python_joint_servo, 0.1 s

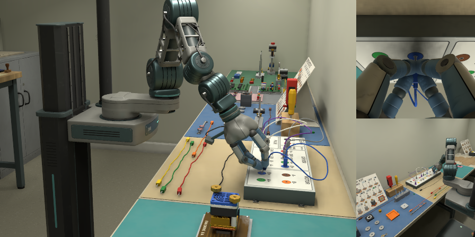R joints -3 61 29 115 -29 14 -91, 586 -267 73, 55 0 -84, 59 71 39, 5, tips 0 -8 157, 9 0 157, 0 16 156, -17 0 155. Torso joints 557. Base. Camera 618 -1551 525, -21 95 -24, 98 22 1
arm.servo_j([-0.053, 1.059, 0.512, 2.015, -0.498, 0.246, -1.583])
arm.gripper.move(0.005)
arm.move_thumb(0.000, -0.008, 0.157)
arm.move_index(0.009, 0.000, 0.157)
arm.move_middle(0.000, 0.016, 0.156)
arm.move_ring(-0.017, 0.000, 0.155)
torso.move(0.557)
base.move(0.000, 0.000, 0.000)

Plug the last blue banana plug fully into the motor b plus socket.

arm.servo_j([-0.053, 1.051, 0.496, 2.014, -0.465, 0.290, -1.577])
arm.gripper.move(0.000)
arm.move_thumb(0.000, 0.015, 0.142)
arm.move_index(-0.023, 0.000, 0.132)
arm.move_middle(0.001, -0.014, 0.135)
arm.move_ring(0.011, 0.001, 0.137)
